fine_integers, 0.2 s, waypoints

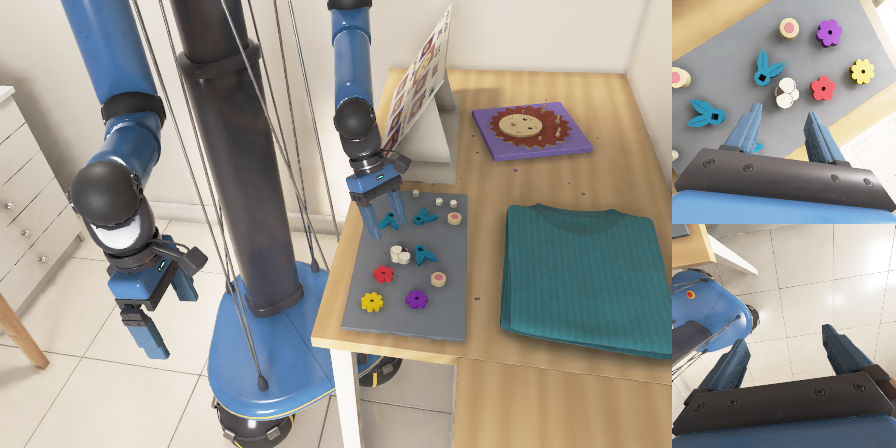R 430 -301 204, 9 4 -99, 76 -64 5, 94. L 312 141 65, 42 3 -91, 11 -99 2, 56. Base. Camera 977 -297 794, -67 33 -67, 50 86 -8
43003,-30120,20357,28370,13249,1566,9400,31201,14113,6519,-30558,-1722,-6742,5600,0,0,0

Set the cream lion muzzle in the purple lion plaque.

43016,-30144,20364,28373,13251,1567,9400,33663,14154,6482,-30502,-1485,-6587,4700,15,13,-13
